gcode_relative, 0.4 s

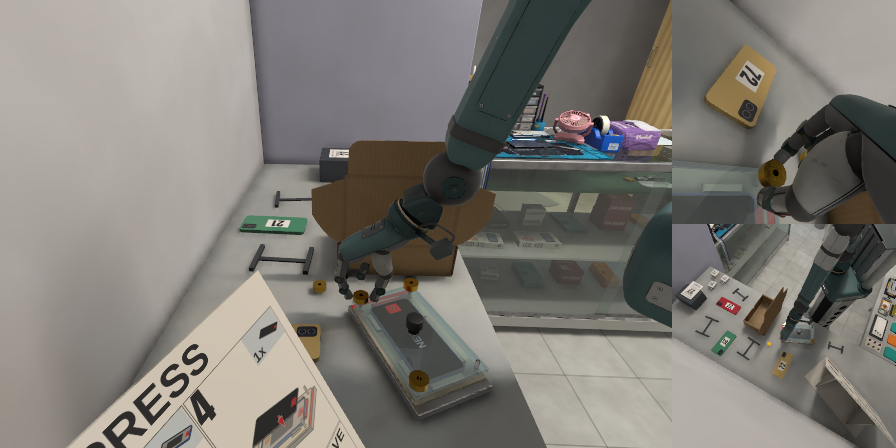R 426 331 55, 0 0 -100, 76 65 0, 15, tips 14 26 124, 17 67 126, 7 45 70. Base. Camera 78 664 452, 68 -55 -49, -62 -78 1

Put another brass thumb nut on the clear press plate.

G91 G1 X0.0 Y0.0 Z0.0 A0.0 B0.0 C0.0 S1.4
M100 (thumb) -8.8 10.4 -0.8
M100 (index) 7.7 -9.6 -1.0
